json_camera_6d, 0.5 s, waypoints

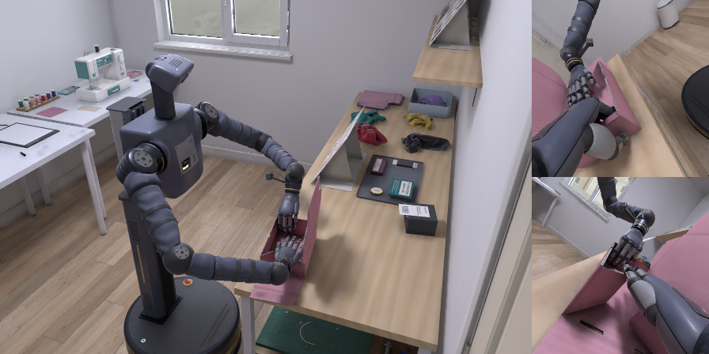R 72 320 1621, 12 54 83, 26 -83 50, 28, tips 49 106 74, 27 144 97, 5 153 102, -17 144 97, -40 123 85. L 75 196 1774, 1 87 50, 28 -48 83, 3, tips 17 -43 122, 22 -61 125, 4 -61 124, -12 -62 121, -28 -61 109. Base. Camera 1085, -1 -87 -50
{"right": {"position": [0.072, 0.320, 1.621], "rotation": [-0.958, -0.154, 0.241, 0.259, -0.826, 0.500], "gripper": 0.028, "thumb": [0.049, 0.106, 0.074], "index": [0.027, 0.144, 0.097], "middle": [0.005, 0.153, 0.102], "ring": [-0.017, 0.144, 0.097], "little": [-0.040, 0.123, 0.085]}, "left": {"position": [0.075, 0.196, 1.774], "rotation": [-0.958, -0.131, 0.253, 0.285, -0.478, 0.831], "gripper": 0.003, "thumb": [0.017, -0.043, 0.122], "index": [0.022, -0.061, 0.125], "middle": [0.004, -0.061, 0.124], "ring": [-0.012, -0.062, 0.121], "little": [-0.028, -0.061, 0.109]}, "base": [0.000, 0.000, 0.000]}

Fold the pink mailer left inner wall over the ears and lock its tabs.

{"right": {"position": [0.052, 0.304, 1.587], "rotation": [-0.956, -0.218, 0.197, 0.290, -0.810, 0.509], "gripper": 0.029, "thumb": [0.051, 0.103, 0.076], "index": [0.026, 0.144, 0.097], "middle": [0.005, 0.153, 0.102], "ring": [-0.017, 0.144, 0.097], "little": [-0.040, 0.122, 0.085]}, "left": {"position": [0.077, 0.193, 1.773], "rotation": [-0.945, -0.262, 0.197, 0.303, -0.473, 0.827], "gripper": 0.000, "thumb": [0.013, -0.049, 0.119], "index": [0.020, -0.053, 0.122], "middle": [0.005, -0.054, 0.121], "ring": [-0.012, -0.060, 0.120], "little": [-0.027, -0.059, 0.109]}, "base": [0.000, 0.000, 0.002]}
